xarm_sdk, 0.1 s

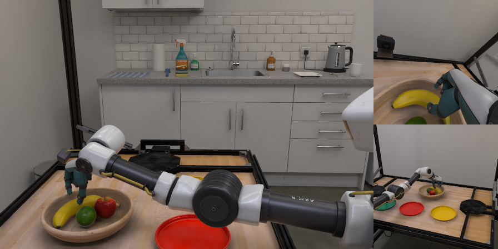R 829 -459 815, 18 0 -98, 72 -68 13, 26, tips 15 19 124, 15 76 126, 6 43 74, -10 40 66, -22 39 59. Camera 482 369 1261, 4 -96 -28, -100 -4 0
arm.set_servo_cartesian([829.2, -458.9, 815.3, 172.5, -6.9, 47.9])
arm.set_gripper_position(230)
arm.move_thumb(14.7, 18.6, 124.4)
arm.move_index(15.2, 75.7, 125.6)
arm.move_middle(6.2, 43.3, 74.0)
arm.move_ring(-10.2, 40.3, 65.9)
arm.move_little(-21.7, 39.3, 58.8)

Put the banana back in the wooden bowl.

arm.set_servo_cartesian([821.6, -455.9, 861.2, 171.3, -7.2, 48.0])
arm.set_gripper_position(232)
arm.move_thumb(14.8, 19.2, 124.4)
arm.move_index(14.8, 75.4, 125.7)
arm.move_middle(6.2, 43.4, 73.9)
arm.move_little(-21.6, 39.4, 59.7)
